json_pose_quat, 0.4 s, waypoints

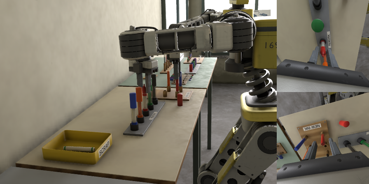R 297 -249 115, 0 0 -100, 3 100 0, 40. L 390 12 119, 0 0 -100, -92 38 0, 27. Base. Camera 73 1201 464, 27 -92 -28, -96 -26 -5
{"right": {"position": [0.297, -0.249, 0.115], "rotation": [0.001, 0.014, 1.000, 0.001], "gripper": 0.040}, "left": {"position": [0.390, 0.012, 0.119], "rotation": [0.002, 0.555, -0.832, 0.000], "gripper": 0.027}, "base": [0.000, 0.000, 0.000]}

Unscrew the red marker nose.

{"left": {"position": [0.390, 0.013, 0.119], "rotation": [0.001, 0.113, -0.994, -0.001]}}
